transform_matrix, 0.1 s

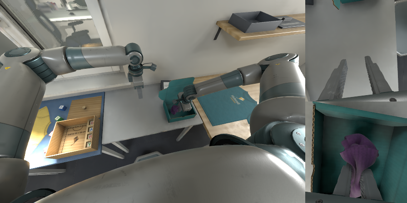R 453 -324 40, 13 -1 -99, 99 -6 13, 16. L 524 -47 247, 0 0 -100, -100 6 0, 40. Base. Head -15 56. Camera 124 -21 747, 54 -14 -83, -26 -97 0
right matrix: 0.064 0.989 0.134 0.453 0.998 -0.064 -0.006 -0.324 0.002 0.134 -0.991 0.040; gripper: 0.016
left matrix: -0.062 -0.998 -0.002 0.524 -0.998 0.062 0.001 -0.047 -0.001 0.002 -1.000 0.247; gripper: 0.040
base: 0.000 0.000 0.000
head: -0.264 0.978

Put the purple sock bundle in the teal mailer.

right matrix: 0.071 0.988 0.137 0.455 0.997 -0.071 -0.005 -0.324 0.005 0.137 -0.991 0.020; gripper: 0.009
left matrix: -0.062 -0.998 -0.003 0.525 -0.998 0.062 0.001 -0.047 -0.001 0.003 -1.000 0.246
